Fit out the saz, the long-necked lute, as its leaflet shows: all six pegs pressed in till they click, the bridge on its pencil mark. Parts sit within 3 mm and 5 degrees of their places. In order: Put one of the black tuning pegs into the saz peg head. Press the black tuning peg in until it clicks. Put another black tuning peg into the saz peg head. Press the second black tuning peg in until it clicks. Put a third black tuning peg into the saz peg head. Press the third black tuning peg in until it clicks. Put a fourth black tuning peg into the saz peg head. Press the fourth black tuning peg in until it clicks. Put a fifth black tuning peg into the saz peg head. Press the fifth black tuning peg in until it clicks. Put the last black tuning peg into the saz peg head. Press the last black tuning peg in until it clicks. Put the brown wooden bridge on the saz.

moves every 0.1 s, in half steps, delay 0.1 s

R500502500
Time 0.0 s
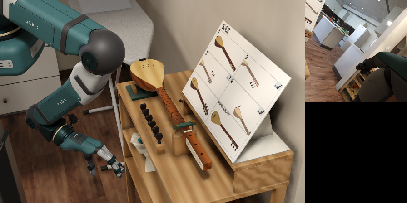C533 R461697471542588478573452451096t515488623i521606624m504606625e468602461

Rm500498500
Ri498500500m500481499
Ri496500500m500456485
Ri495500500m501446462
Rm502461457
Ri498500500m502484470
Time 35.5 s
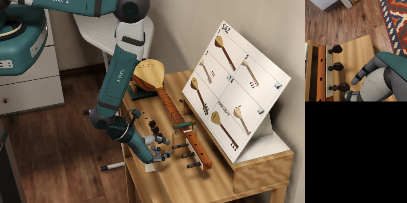C533 R504712511579533552513574434007t515531624i515563625m507543571e483592506

R503494510500498500500
R511500507500498500500
R517502506
R519502506500498500500
R521500508
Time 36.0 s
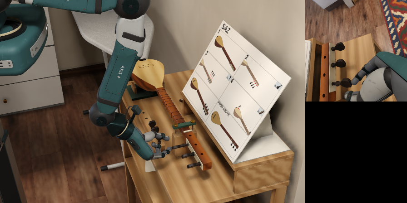C533 R504710513578533553514574434007t515531624i515563625m507543574e483590507

R527500510500498498500
R531500509
R529500509500498498500
R521500508
hold
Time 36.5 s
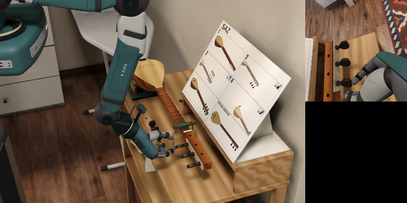C533 R507710514577533554514574434008t515531624i515564625m507543574e483588508

hold
R492496499t500497500i500502500
R472490497494496497500i500503500
R467490507476476496500
R476488520457454496500i500501500
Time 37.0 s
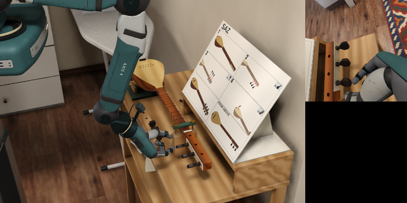C533 R505709514577534554516573433011t515528624i515565625m507543574e483588508

R487490531447442495500
R491490537443438495500
R494490539443436493500
R494490539443436493500
R492490539445436493500
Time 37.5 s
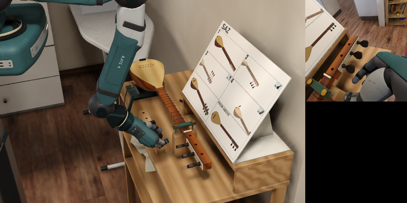C533 R500706521549559564554538425012t515528624i515566625m507543574e483584511

R492490541445436491500
R492490543445436491500
R490492543447434489500
R490490543447434489500
R490492543447434487500
